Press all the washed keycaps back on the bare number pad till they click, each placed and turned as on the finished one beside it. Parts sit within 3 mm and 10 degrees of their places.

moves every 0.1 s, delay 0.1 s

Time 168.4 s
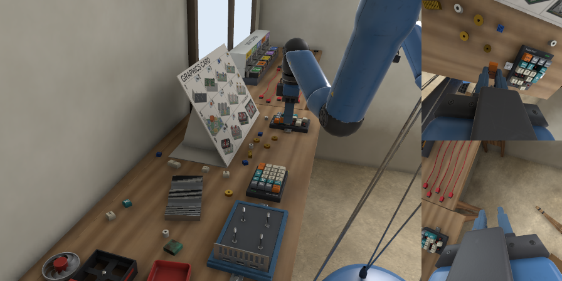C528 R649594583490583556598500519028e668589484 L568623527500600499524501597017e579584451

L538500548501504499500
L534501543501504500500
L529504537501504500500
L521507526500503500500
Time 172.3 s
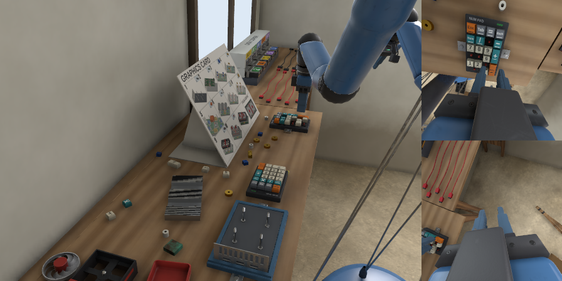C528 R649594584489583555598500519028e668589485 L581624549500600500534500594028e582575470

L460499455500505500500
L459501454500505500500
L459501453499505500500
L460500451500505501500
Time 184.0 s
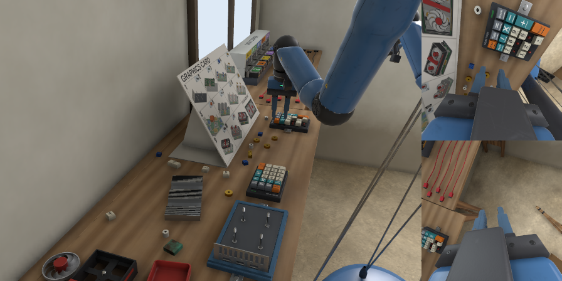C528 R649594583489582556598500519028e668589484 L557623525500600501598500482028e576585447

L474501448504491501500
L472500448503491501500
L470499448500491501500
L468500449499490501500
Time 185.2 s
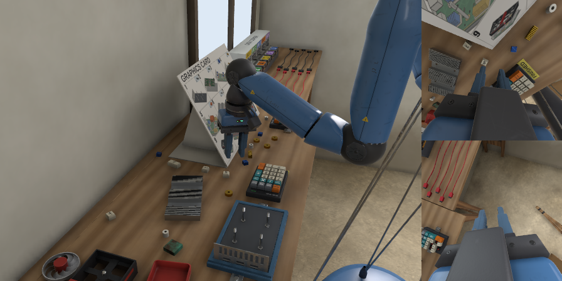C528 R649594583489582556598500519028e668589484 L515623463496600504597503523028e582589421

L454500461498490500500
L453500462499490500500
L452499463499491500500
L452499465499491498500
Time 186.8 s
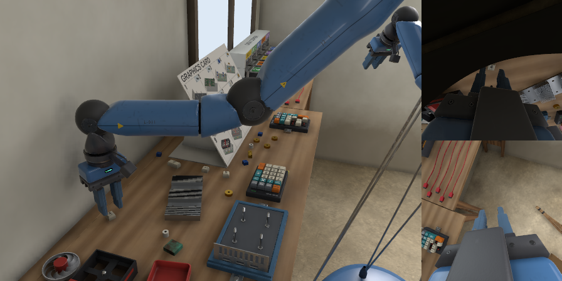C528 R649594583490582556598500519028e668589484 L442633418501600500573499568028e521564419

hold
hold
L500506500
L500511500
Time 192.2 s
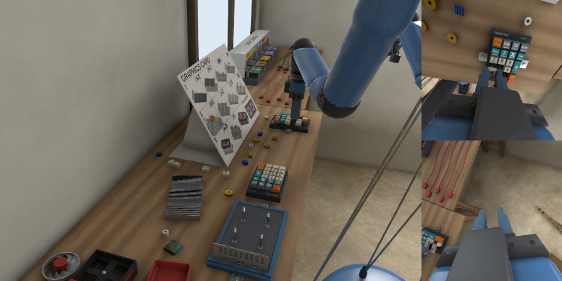C528 R649594583490583556598500519028e668589484 L574628540500600500533500594017e580579461

hold
hold
L499504500
L498507500
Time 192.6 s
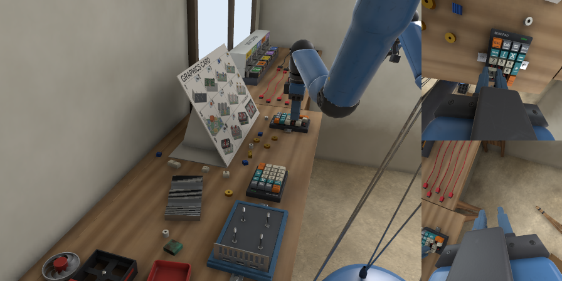C528 R649594583490583556598500519028e668589484 L574628540500600500532500595017e580579461

L498507500
L499505501501500501510
L500502500501500501504
L500500500500500500500
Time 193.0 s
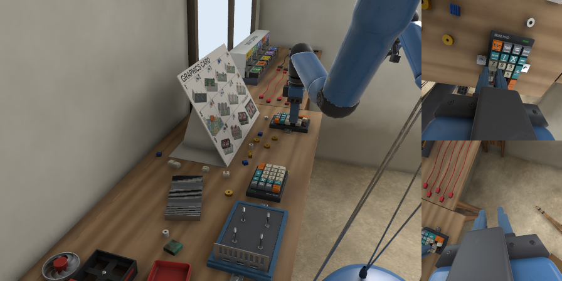C528 R649594583490582556598500519028e668589484 L574631540500600500532500595017e580580460

L500500500
hold
hold
hold
hold
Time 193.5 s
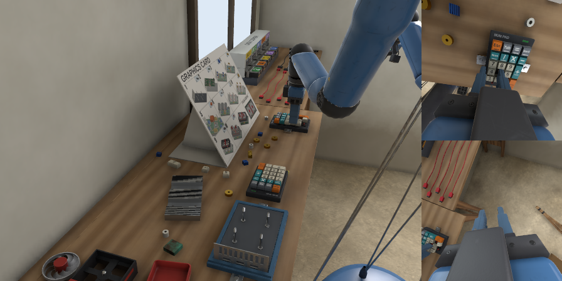C528 R649594583490582556598500519028e668589484 L574631540500600500532500595027e580580461

hold
hold
hold
L500498498
L499496497
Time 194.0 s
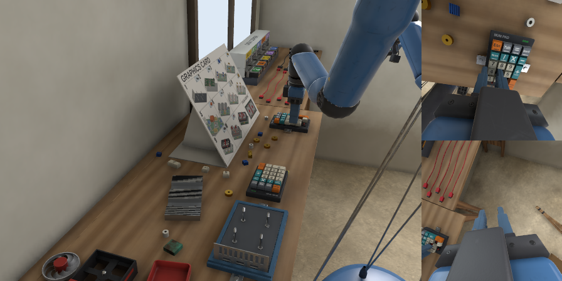C528 R649594583490583556598500519028e668589484 L574631540500600500532500595021e580580461

L497496493499500501500
L495500490497500501500
L496507493
L499512498
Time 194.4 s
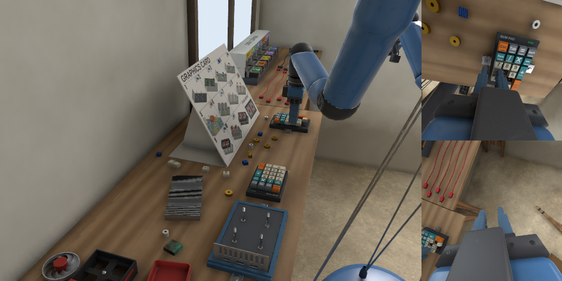C528 R649594583489582556598500519028e668589484 L572631537499600498532502595021e580580459

L500515499
L500519498
L499520498
hold
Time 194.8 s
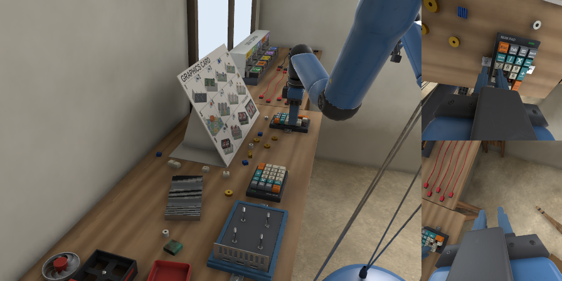C528 R650593582489582556598500519028e668589484 L572631537499600500532500595020e580580459

hold
hold
L499502497498500500500
L496486495499501500508
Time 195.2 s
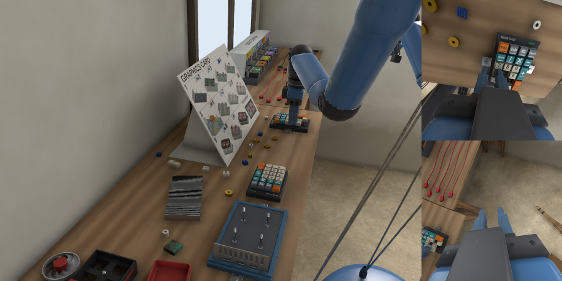C528 R650594582489582556598500519028e668589484 L572631537500600500532500595022e580580459

L488478488500505500500
L480480476500509500500
L473488464500515500500
L467495458501520501500
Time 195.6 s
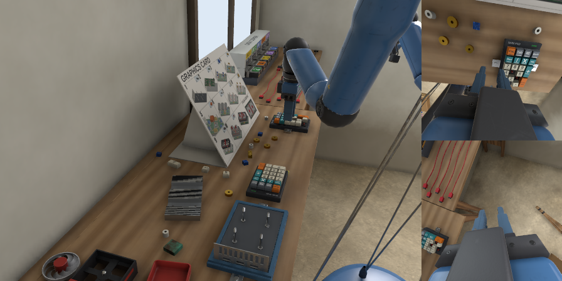C528 R649594583489583555598500519028e668589485 L566624529500600500542500591028e578583454

L464499458502521502500
L464500460503522502500
L464500460502522502500
L464500458500522502500
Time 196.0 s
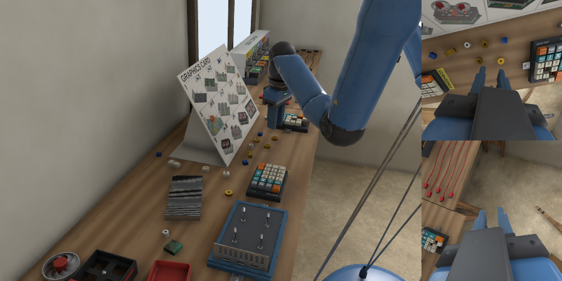C528 R649594583489583555598500519028e668589484 L548623508499600505572498569028e578588435

L464500457499522502500
L464500457499521502500
L464501458499521503500
L464501458498522503500
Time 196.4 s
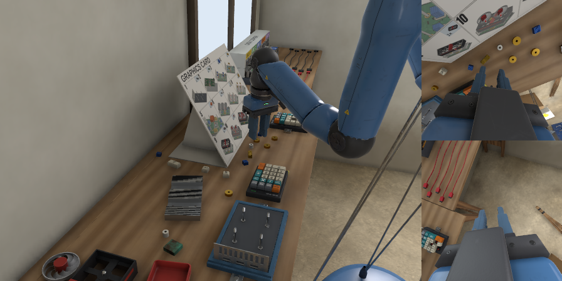C528 R649594583489582556598500519028e668589484 L532623489497600505591501542028e579589425

L464500458498522502500
L464501458498522501500
L466506461497521500500
L471513465496521498500
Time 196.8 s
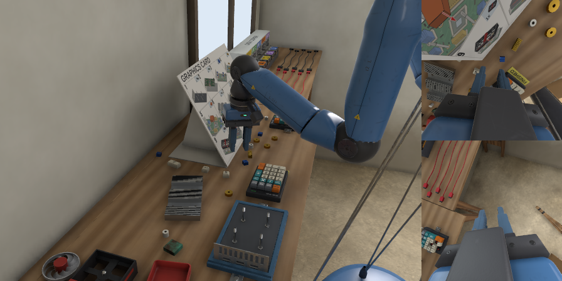C528 R649594583489582556598500519028e668589484 L517624471498600503600502510028e579589423

L480519476497517498500
L489521488498512500500
L496517496499507501500
L499511499
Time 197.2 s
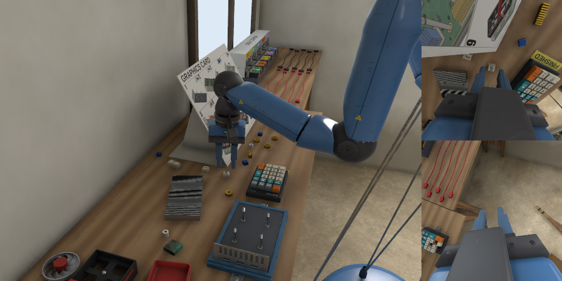C528 R649594583490583556598500519028e668589484 L512633464500600500599500490028e579589423

L500505500
L500502500
hold
hold
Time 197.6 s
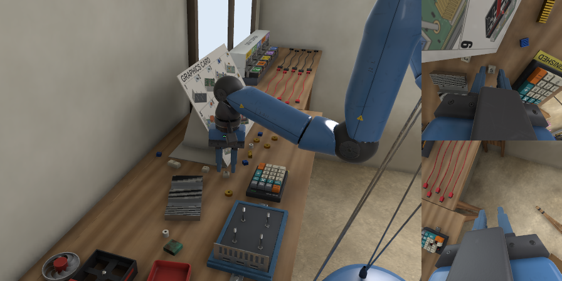C528 R649594583490582556598500519028e668589484 L511634464500600500599500490028e579589423

hold
L500505500500499500500
L501511501
L501510501
L500506500
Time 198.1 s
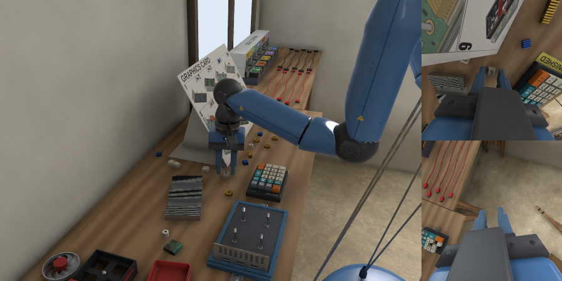C528 R649594583490582556598500519028e668589484 L512637464500600500600500490028e579589423

hold
L500501500
L500500500500500499485
hold
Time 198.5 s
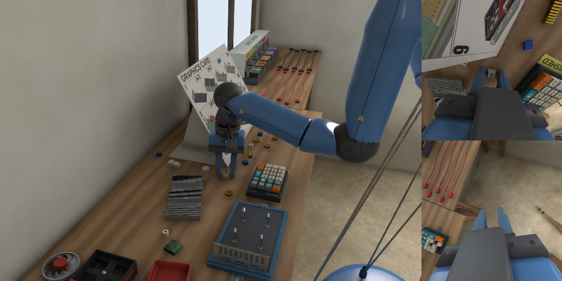C528 R649594583490582556598500519028e668589484 L512638464500600500600500490028e579589423

hold
hold
hold
hold
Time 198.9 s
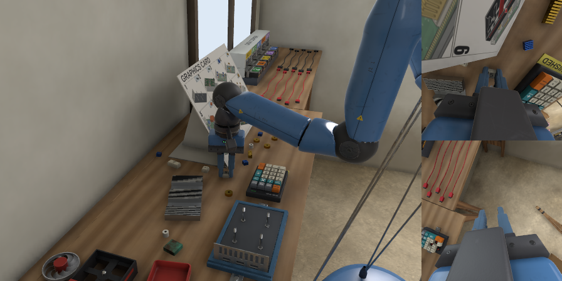C528 R649594583490582556598500519028e668589484 L512638464500600500600500491017e579589423

L500500500500500501495
hold
hold
L500491500
L501481501500499499500
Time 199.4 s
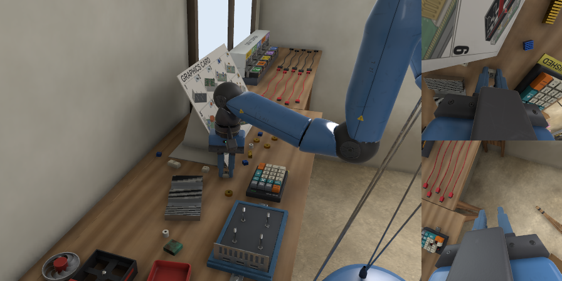C528 R649594583490582556598500519028e668589484 L512638464500600500600500490017e579589423

L505473506500495500500
L511470513501491500500
L520475526502487501500
L528484537503483503500
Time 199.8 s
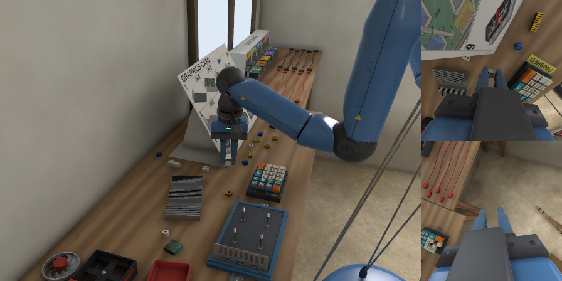C528 R649594583490582556598500519028e668589484 L514627467499600501600501498017e578589423

L533493542503481502500
L534498543503481499500
L534500544502481498500
L534501544502481498500
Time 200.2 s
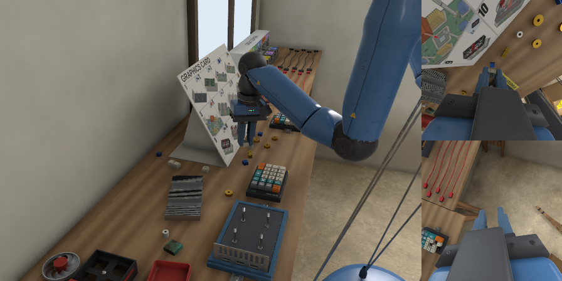C528 R650594583490582556598500519028e668589484 L527623485496600503597503525017e579589425

L534501544502481498500
L534500543501481498500
L535500543498481497500
L535500542496481497500
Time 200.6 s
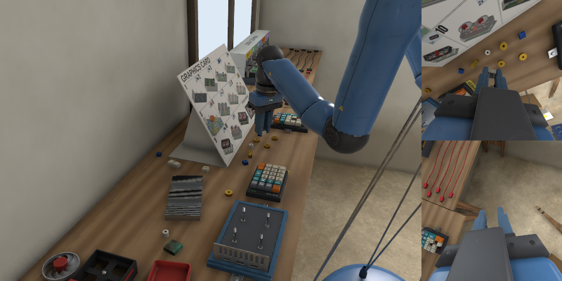C528 R649594583490582556598500519028e668589484 L544623506498600503583500555017e577587437

L534500543498481498500
L534500543500481499500
L534500543500481499500
L534500543501481499500
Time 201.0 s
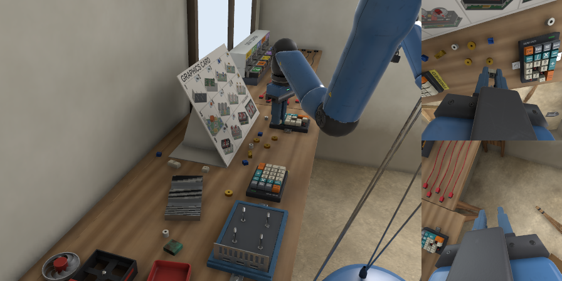C528 R649594583490583556598500519028e668589484 L558623523499600500566501575017e577584448

L531502540501480500500
L527504535500481500500
L520507525501485500500
L512510515501490500500
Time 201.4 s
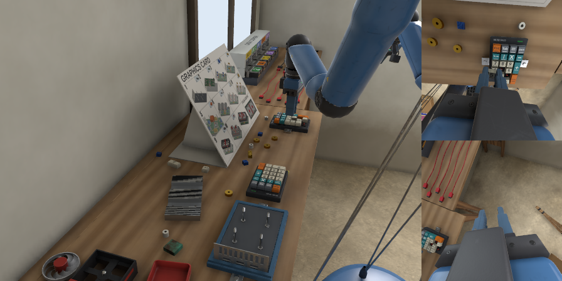C528 R649594583490583556598500519028e668589484 L573624542500600499539501592017e580578464

L505509507501495499500
L501506502500498499500
hold
L500501500
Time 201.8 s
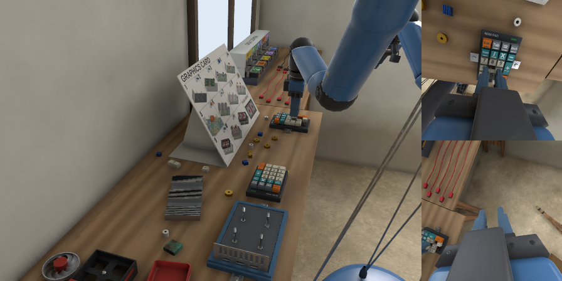C528 R649594583490582556598500519028e668589484 L575628545500600500532500595017e580577466

hold
L500500500
hold
hold
L499503499
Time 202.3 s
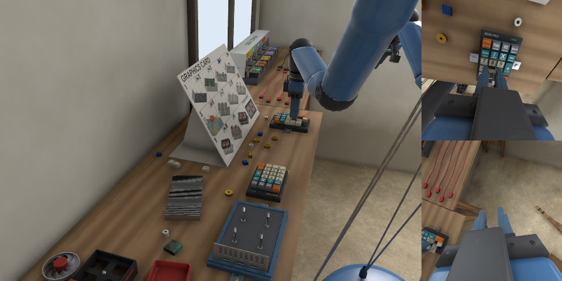C528 R649594583490582556598500519028e668589484 L575628545500600500532500595017e580577466

L499507499
L500507500
L500505500500500500510
L500503500501500500504
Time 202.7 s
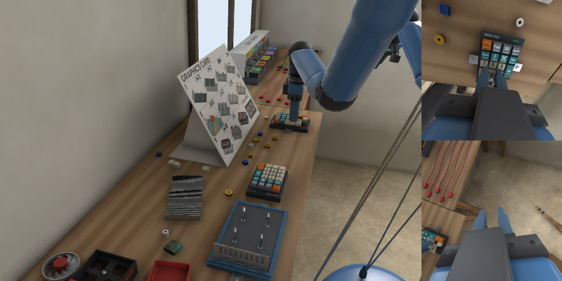C528 R649594583490583556598500519028e668589484 L574631545500600500532500595017e580577465

hold
hold
hold
hold
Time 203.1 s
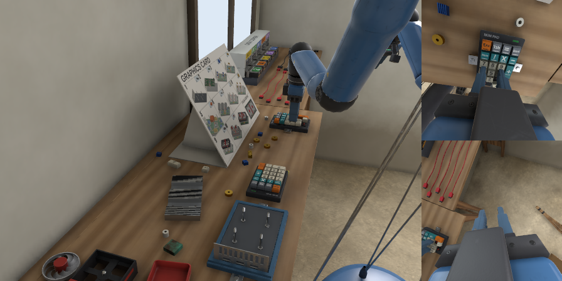C528 R649594583490582556598500519028e668589484 L574631545500600500532499595021e580577465

L500499500
L500497498
L499496496
L497497493498500501500
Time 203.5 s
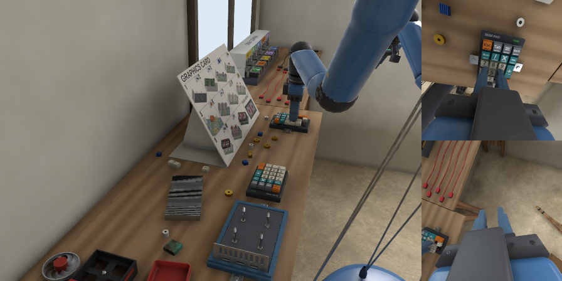C528 R649594583490583556598500519028e668589484 L574630544500600500532499595021e580577465

L497499490497500501500
L498506493
L499513498
L499514500
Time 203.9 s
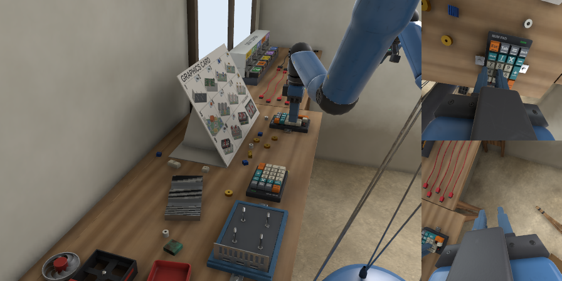C528 R649594583489582556598500519028e668589484 L573631541500600498532502595020e580578463

L499519499
L499519499
hold
hold
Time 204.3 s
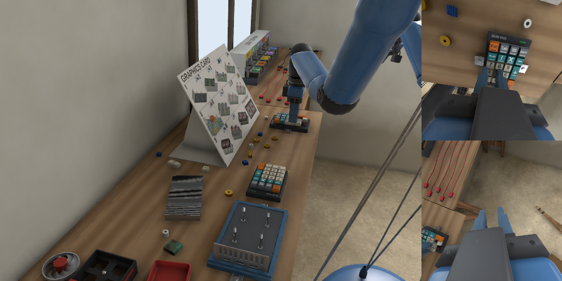C528 R650594582489582556598500519028e668589484 L574631541500600500532500595020e580578463

hold
L498501498499500500500
L496485496500501500507
L488477488501506500500
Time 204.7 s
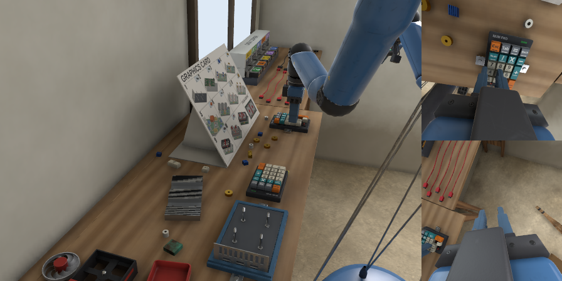C528 R649594583490583555598500519028e668589484 L573629541500600500533500594021e580579462

L480480475500513500500
L475488462500521500500
L471495455501526500500
L469500452502528502500
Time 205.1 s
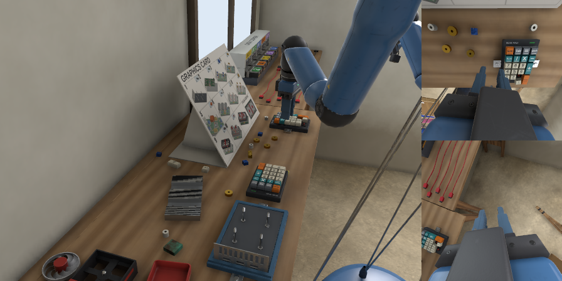C528 R650594583489582556598500519028e668589484 L562623526500600501559499581027e577584449

L469501452503529503500
L469501450502530503500
L470500449500529502500
L469500449499529502500
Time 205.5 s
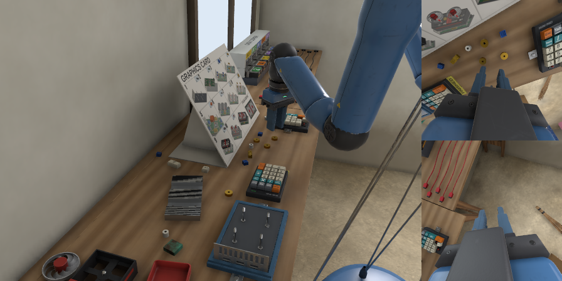C528 R649594583489583555598500519028e668589484 L548623504498600505588499547027e579588430

L467500450499529503500
L465500452498529503500
L463500454498529503500
L459501457498529503500
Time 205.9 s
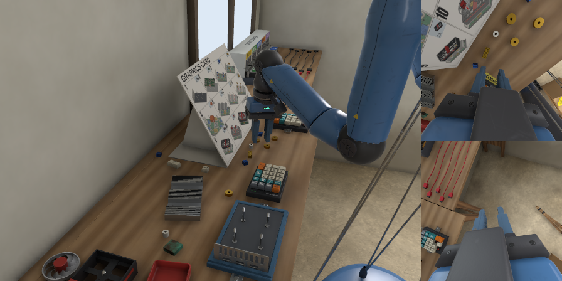C528 R649594583489582556598500519028e668589484 L533623482497600505600503505027e583589420

L456501460497528502500
L452500465497523502500
L449500471498516502500
L449500478498509499500
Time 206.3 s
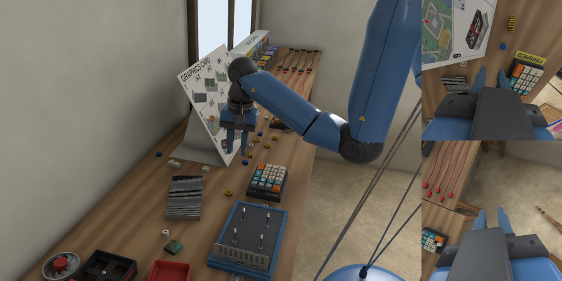C528 R649594583489582556598500519028e668589484 L516623468497600503596504473027e581589422

L452501486497503497500
L459505493497500498500
L469508499500499499500
L485507506508500497500
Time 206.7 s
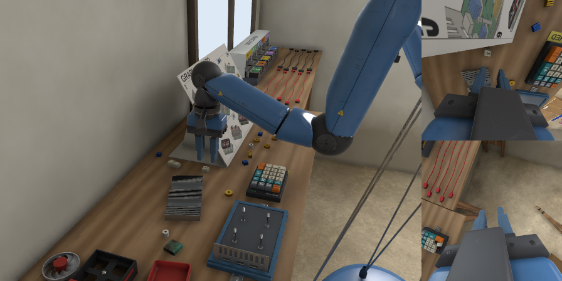C528 R649594583490583556598500519028e668589484 L495625462501600501595500468027e565587429

L498506512517500495500
L505506514520500494500
L506506514519500494500
L505511514512500496500
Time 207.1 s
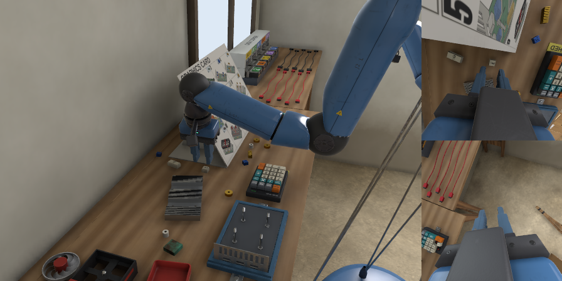C528 R649594583489582556598500519028e668589484 L496628467508597525595500467027e564587427

L504515513
L502510508
hold
hold
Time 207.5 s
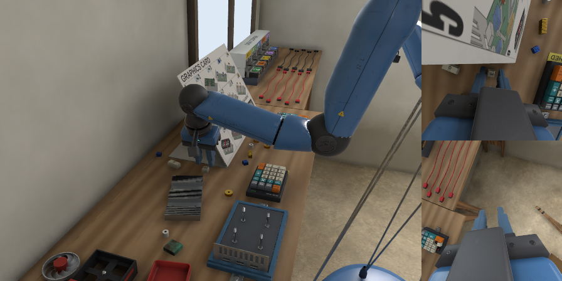C528 R649594583490583555598500519028e668589484 L497633472511594531595500467027e565587426

hold
hold
hold
L501504501
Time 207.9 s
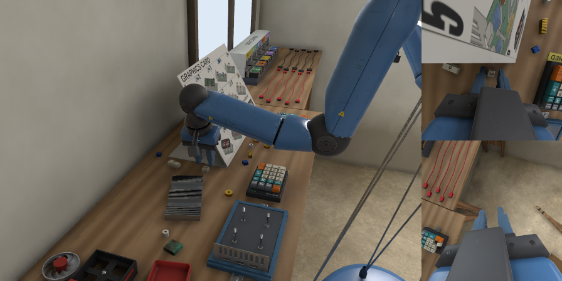C528 R649594583490582556598500519028e668589484 L497632472511594531595500467027e565587426

L502508502
L501509501
L501508500
L500506499501500500500
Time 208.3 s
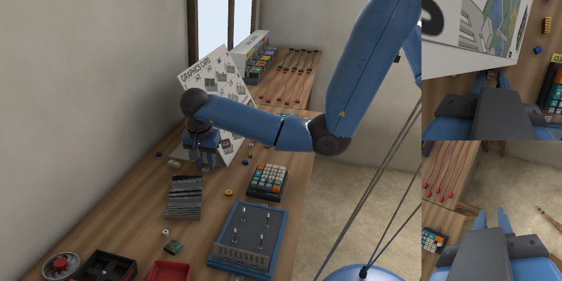C528 R649594583490583556598500519028e668589484 L498636472511594531595500467027e566587426

L500505500
hold
hold
L500500500500500500485
